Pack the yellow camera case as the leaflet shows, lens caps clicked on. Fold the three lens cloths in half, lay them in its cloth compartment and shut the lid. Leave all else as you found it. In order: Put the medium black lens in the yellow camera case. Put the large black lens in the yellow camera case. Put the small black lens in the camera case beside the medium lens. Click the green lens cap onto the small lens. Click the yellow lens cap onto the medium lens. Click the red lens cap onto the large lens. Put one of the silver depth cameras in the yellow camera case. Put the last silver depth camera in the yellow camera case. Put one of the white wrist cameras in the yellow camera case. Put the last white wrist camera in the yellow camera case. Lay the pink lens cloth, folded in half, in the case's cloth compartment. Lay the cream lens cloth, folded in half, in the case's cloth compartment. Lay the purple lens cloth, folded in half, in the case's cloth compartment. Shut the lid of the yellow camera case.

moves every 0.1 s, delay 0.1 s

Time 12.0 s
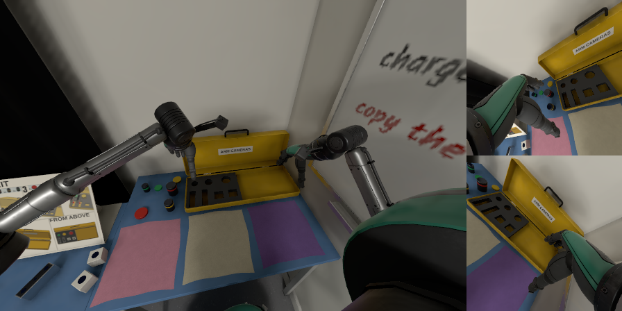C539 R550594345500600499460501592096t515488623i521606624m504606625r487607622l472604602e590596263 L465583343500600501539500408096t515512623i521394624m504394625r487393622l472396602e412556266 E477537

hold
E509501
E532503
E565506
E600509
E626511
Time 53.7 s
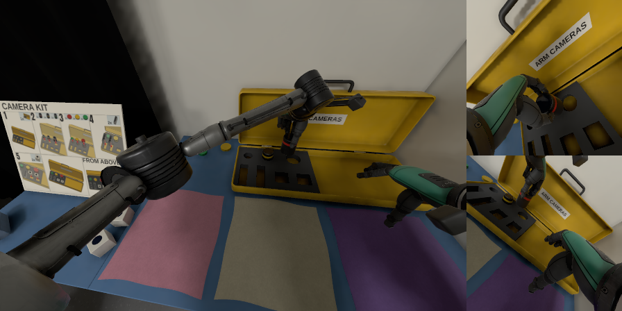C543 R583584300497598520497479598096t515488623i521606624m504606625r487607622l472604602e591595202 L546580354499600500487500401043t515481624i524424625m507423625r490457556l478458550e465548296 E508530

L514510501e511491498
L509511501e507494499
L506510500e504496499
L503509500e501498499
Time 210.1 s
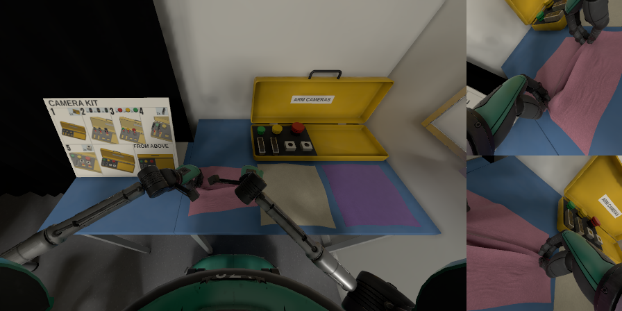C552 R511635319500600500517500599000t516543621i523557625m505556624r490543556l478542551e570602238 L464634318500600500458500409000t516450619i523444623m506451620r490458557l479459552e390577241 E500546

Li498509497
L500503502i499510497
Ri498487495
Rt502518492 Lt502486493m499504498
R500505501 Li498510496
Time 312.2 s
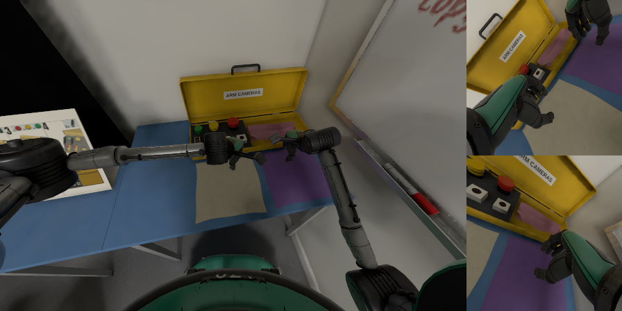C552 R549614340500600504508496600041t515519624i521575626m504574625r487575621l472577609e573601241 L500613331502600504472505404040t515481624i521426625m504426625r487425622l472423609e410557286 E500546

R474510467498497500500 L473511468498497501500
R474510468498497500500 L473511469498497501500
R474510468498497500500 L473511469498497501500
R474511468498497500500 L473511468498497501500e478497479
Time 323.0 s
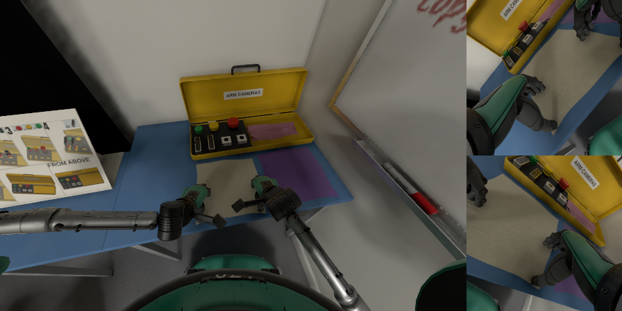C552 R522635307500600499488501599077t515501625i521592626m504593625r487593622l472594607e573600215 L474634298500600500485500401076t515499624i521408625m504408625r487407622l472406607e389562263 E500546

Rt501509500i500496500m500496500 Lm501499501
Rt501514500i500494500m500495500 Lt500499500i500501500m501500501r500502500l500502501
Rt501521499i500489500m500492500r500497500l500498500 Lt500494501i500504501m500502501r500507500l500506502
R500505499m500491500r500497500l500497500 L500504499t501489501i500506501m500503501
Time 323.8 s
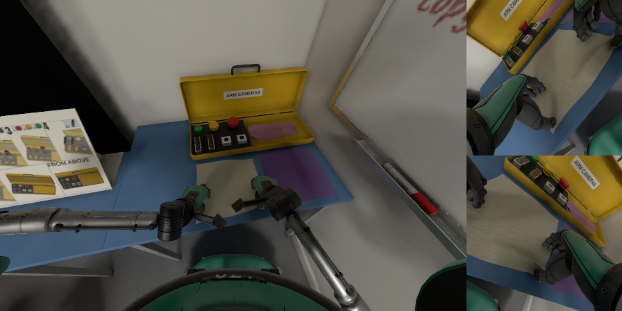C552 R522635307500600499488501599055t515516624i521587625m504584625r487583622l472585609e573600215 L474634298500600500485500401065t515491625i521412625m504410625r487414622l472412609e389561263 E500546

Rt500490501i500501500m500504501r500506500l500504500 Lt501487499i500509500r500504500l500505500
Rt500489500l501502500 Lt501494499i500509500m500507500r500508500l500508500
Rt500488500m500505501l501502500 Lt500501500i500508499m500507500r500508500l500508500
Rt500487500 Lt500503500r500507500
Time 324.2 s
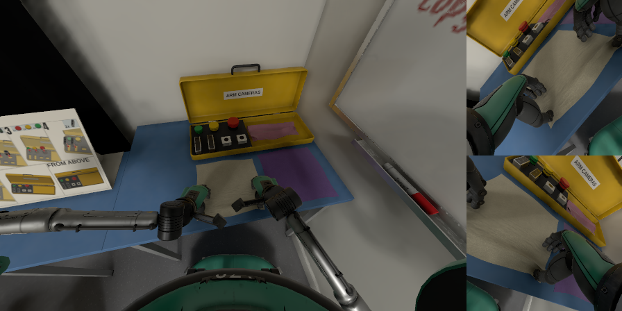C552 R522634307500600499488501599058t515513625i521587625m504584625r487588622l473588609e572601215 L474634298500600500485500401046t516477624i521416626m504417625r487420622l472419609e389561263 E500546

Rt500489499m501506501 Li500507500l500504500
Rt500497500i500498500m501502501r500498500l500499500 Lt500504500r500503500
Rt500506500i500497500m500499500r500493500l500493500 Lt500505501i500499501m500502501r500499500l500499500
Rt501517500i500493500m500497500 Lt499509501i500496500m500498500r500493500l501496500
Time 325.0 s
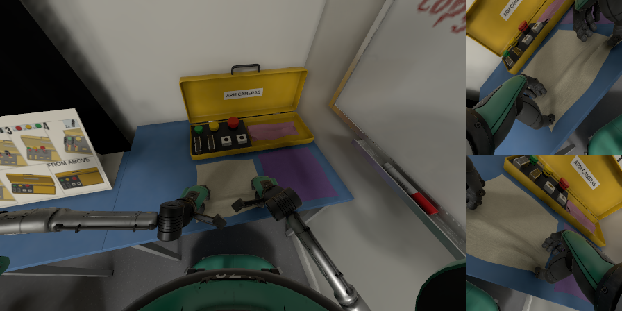C552 R522635307500600499488501599043t516525623i521584625m504581625r487581622l473583609e573600215 L474634298500600500485500401054t515487624i520419625m504417625r487415622l472412610e389561263 E500546

Rt500498501m500493500r500492500l500492500 Lt500508500i501492500
R500505498t499496501i500491500r500493500 Li501491500m499495501
Rt500496501r500495500l500495500 Li501491500
Rm500494500 Lt500498500i500498500m499499501r500502500l500501500
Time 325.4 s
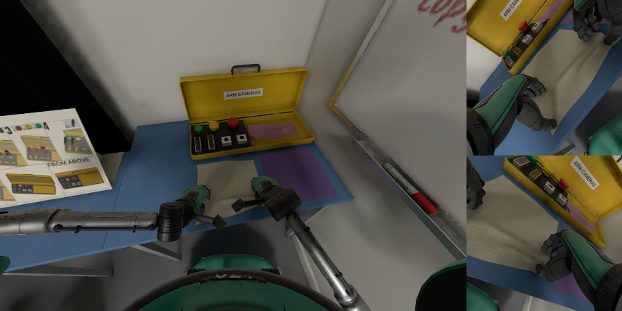C552 R522635307500600500488500599036t516526623i521575625m504578625r487573622l473575609e573600215 L474634298500600500485500401065t515496624i521415625m504416625r487414622l472412610e389561263 E500546

Rt500494501i500501500m500497500r500501500l500501501 Lt500495500i500501500m500500501l500502500
Rt499489501i500505500m500503500r500508500l500505501 Li500503500
Rt499486501i500507500m500507500r500512500l500509500 Lt500494500
Rt499485501i500508501m500507501r500510500l500508500 Lt500491500i500505500m500502500r500506500l500506500
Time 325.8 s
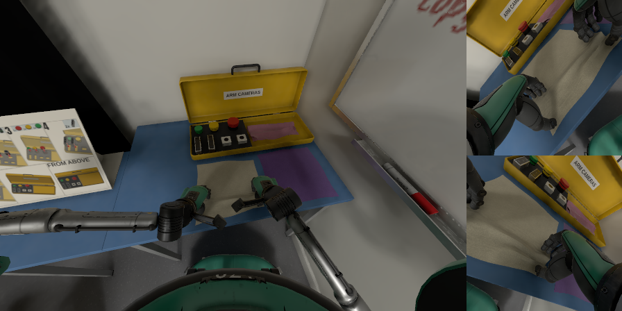C552 R522635307500600499487501599038t515523624i521576625m504577625r487576622l473577610e573601215 L474634298500600500485500401063t515494624i521415625m504417625r487415622l472414610e389562263 E500546

Rt500485501i500508501m500507501l500507499 Lt501483499i500510500m500504500r500507500
Rt500485500i500509500m500506500l500504500 Lt501479498i500512499m500506499l500506499
Rt500489500i500509500m500507501 Lt501484499m500506500r500504500l500503499
Ri500510500l500501500 Lt500493499i500510499m500506500r500506500l500505500
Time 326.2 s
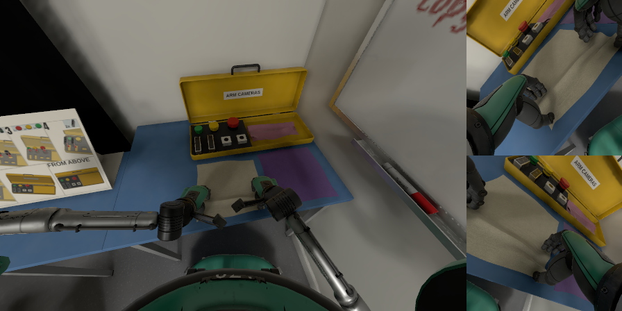C552 R522635307500600499487501599057t515509624i521579625m504582625r487583622l472585609e573600215 L474634298500600500485500401043t516478623i521419625m504422624r487422622l472421609e389561263 E500546

Ri501510500 Lt500501501i499510500m500505501r500508500l500507500
Rt500501500i500505501m500501501r500498500l500498500 Lt500503500
Rt500504500i500501501m500499501 Lt500505500i500502500m500503500r500501500l500501500
Rt500505500i500499500 Lt500508501i500496500m500499500r500493500l500494500
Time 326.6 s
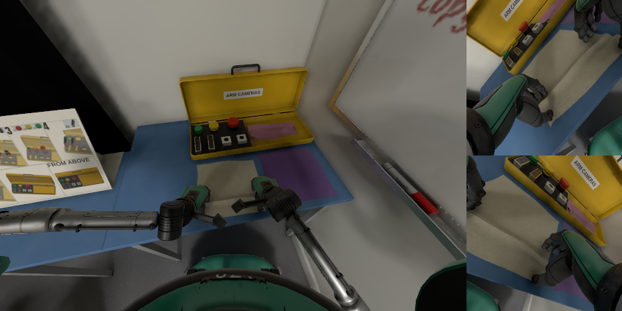C552 R522635307500600499487501599062t515505624i521581625m504582625r487583622l472584609e573600214 L474634299500600500485500401036t516477623i521427625m504423625r487430622l472428609e389561263 E500546

Rt500505500 Lt499510501i500493500m500496500r500489500l500490500
Rt500505500 Li500492501l500491500
Lt500509501i500492501m500496501
Rt500501500i500499500r500499500l500499500 Lt500509501i500492501m500496501
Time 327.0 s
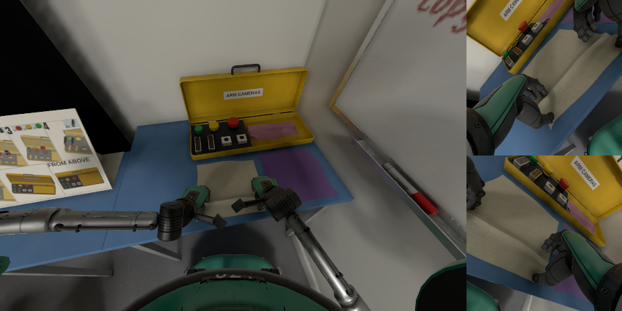C552 R522635307500600499487501599058t515507624i521580625m504581625r487582622l472584609e573600215 L474634298500600500485500401046t515483624i521424625m504421625r487420622l472418609e389561263 E500546

Rt501509500i500495500m500497500r500493500l500493500 Lt500508500i500492500
Rt501518499i500491500m500495500 Li500491501
Rt501523498i500488499m500494500
Rt501522497i500487498m500493499r500496500l500497500 Lt500499500i500497501m500500501r500502500l500502500
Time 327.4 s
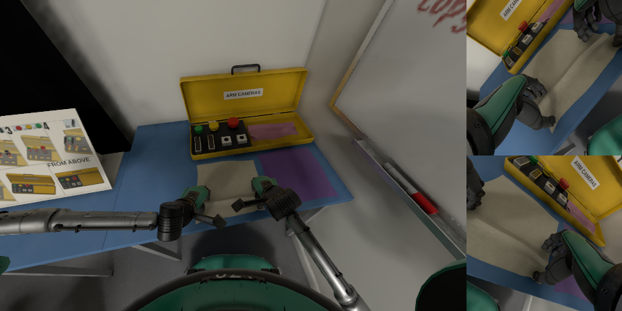C552 R522635307500600499487501599050t515514624i521579625m504579625r487576622l472577609e573601215 L474633298500600500485500401055t515490624i521421625m504420625r487419622l472417609e389561263 E500546

Rt501514497i500487498m500492499r500494500l500494500 Lt501490500i500503500m500502500r500507500l500507500
Rt500503499i500491499m500492499r500492500l500492500 Lt501481498i500507499m500504499
Rt500496501m500492500r500493500l500493500 Lt501476496i500511498m500506499
Rt499494502i500500501r500495500l500495500 Lt501484497r500504500l500504500
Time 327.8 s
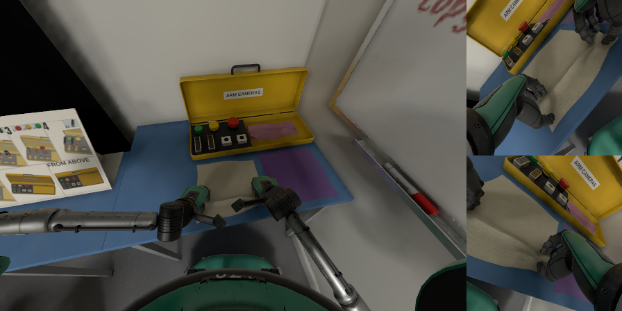C552 R522635307500600499487501599025t516531622i521566624m504575624r487568622l472570609e573600215 L474633298500600500485500401042t515480624i521424625m504422625r487425622l472423609e389561263 E500546

Rt500494502i500501501r500497500 Lt500495499i500508499m500505500r500505500l500505500
Rm500494500r500498500l500498500 Lt499516503i500495501m500496501r500495500l501495500
Rt500496501r500498500l500498500 Lt499517503i500494501
Rr500498500l500498500 Li500494501
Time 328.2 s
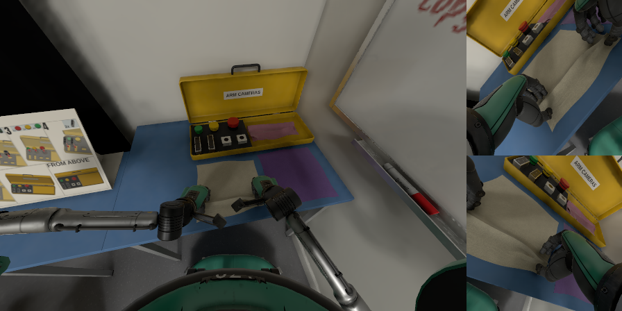C552 R522635307501600499487501599027t516527623i521566625m504573625r487564622l472567610e573601215 L474634298500600500485500401036t515476623i521425625m504425625r487426622l472423609e389561263 E500546

Rt499495500m500495500 Lt500507501i501495501m500496501
Lt500506500i501495500
Rt500496501 Lt500506500m500497500
R500500500500500500500t500498501 L500500501500500500500m500496500
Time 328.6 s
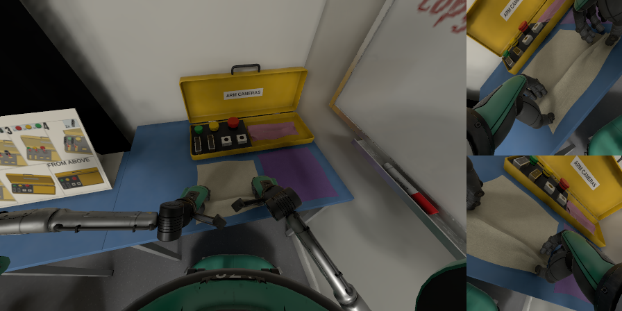C552 R522635307501600499487501599031t515523623i521566625m504573625r487563622l472565610e573601215 L474633298500600500485500401046t515483624i521422625m504423625r487421622l473419609e389561263 E500546

Li500495501
Rl500499500 Li500498501m500498501
Ri500499500m500498500r500499500 Lt500499500i500502500m500501500
Lt500498500i500503499m500502500
Rt500495500i500508500m500507500r500512500l500513500
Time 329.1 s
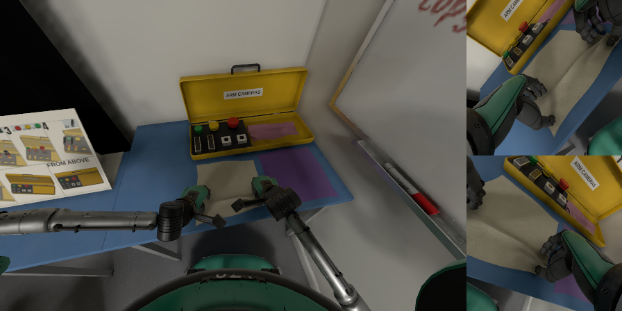C552 R522634307501600500487501599029t515523624i521566625m504568625r487562622l472564609e573600215 L474633298500600500485500401054t515487624i521418626m504419626r487421622l473419609e389561263 E500546

Rt500490500i500513500m500511500r501512500l500515500
Rt500488500l500514500 Lm500502500
Rt500490500r500508500l501507499
Rt500493500m500502500
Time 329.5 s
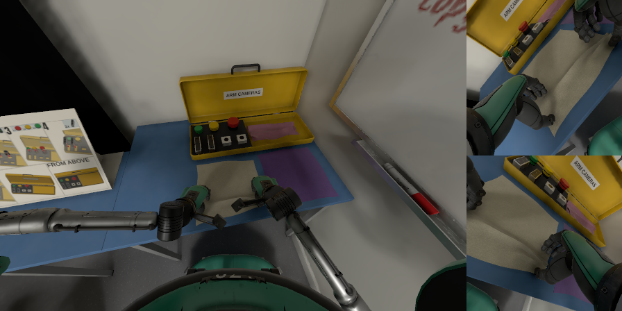C552 R522634307501600499487501599045t515517624i521577625m504576625r488573622l472578610e573600215 L474633298500600500485500401050t515486624i521421625m504420625r487421622l473419609e389561263 E500546

Rm500502500
Rr500502500
Rt500500501m501502501
hold
R500498500t500502501 L500498499
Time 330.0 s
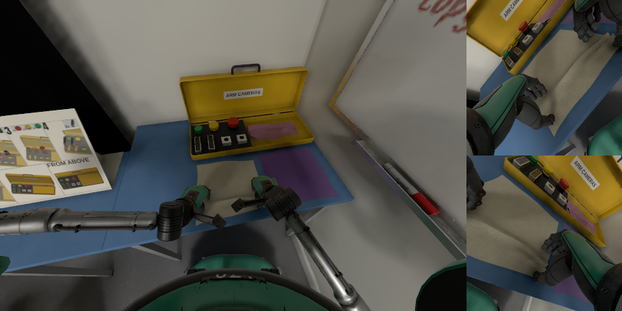C552 R522634307501600499487501599053t515511624i521579625m504579625r488579622l473581609e573600215 L474633298500600500485500401049t515486624i521421625m504421625r487421622l473419609e389561263 E500546

R500496500t499502500 L500496499t500497500i500502500m500503500r500503500l500502500
R500496499t500503499 L500496500t500495500i500504500m500505500r500505500l500504500
R500498497499501500500m499499500 L500498499l500504500
R500500496 L499499498i500501500m500501500r500505500l500505500
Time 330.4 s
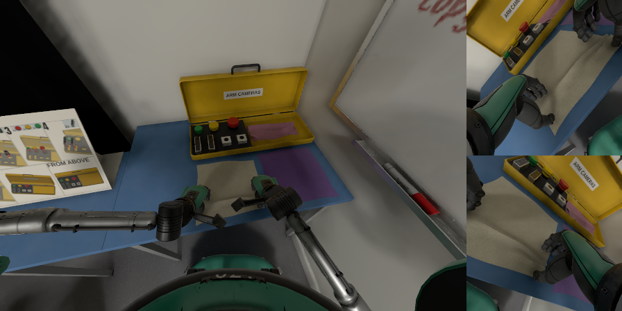C552 R522633307501600499487501599051t515513625i521579625m505580626r488579622l473581609e572601215 L474632298500600500485500401045t515483624i521423625m504424625r487424622l473421609e388561263 E500546

R500500496t500501500 L499499498t501489499i500505500m500502500r500501500l500501500
R500500496500501501500 L499499498t500499500i500500501m500501500
R500500497 L499500498t500492499i500504500m500503500
R500501499 L500502498t499504500i500499500m500499500
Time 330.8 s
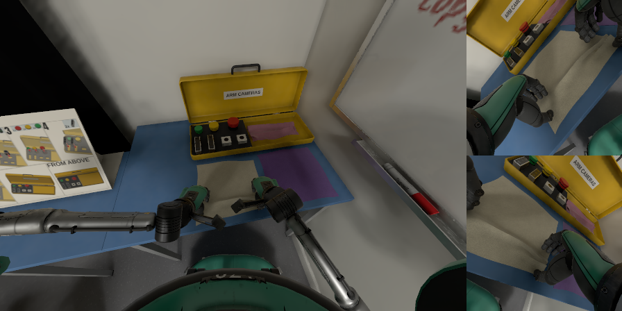C552 R522633305500600498489502599049t515515624i521579625m504579626r488579622l473581609e572600213 L474632297500600500485500401034t516476624i521427625m504427625r487427622l473424609e388561262 E500546

R500503499 L500504499m500499500
R500505500 L500505500t500505501i500499500
R500505500 L500504500
R500505500 L500504500
